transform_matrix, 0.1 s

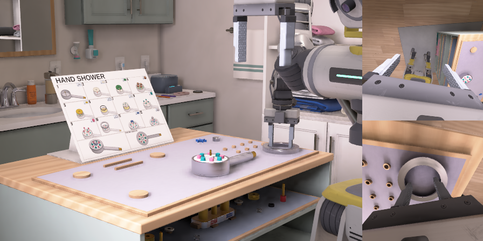R -215 -554 34, 0 -1 -100, -59 81 -1, 54. L 401 44 378, 0 0 -100, 0 -100 0, 110. Base. Camera 1066 803 442, -54 -83 -18, -84 54 0
right matrix: -0.805 -0.593 0.002 -0.215 -0.593 0.805 -0.007 -0.554 0.003 -0.007 -1.000 0.034; gripper: 0.054
left matrix: 1.000 0.000 0.000 0.401 0.000 -1.000 0.000 0.044 0.000 0.000 -1.000 0.378; gripper: 0.110
base: 0.000 0.000 0.000

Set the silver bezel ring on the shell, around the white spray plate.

right matrix: -0.805 -0.593 0.000 -0.215 -0.593 0.805 -0.003 -0.554 0.002 -0.002 -1.000 0.033; gripper: 0.073
left matrix: 1.000 0.000 0.000 0.401 0.000 -1.000 0.000 0.044 0.000 0.000 -1.000 0.377
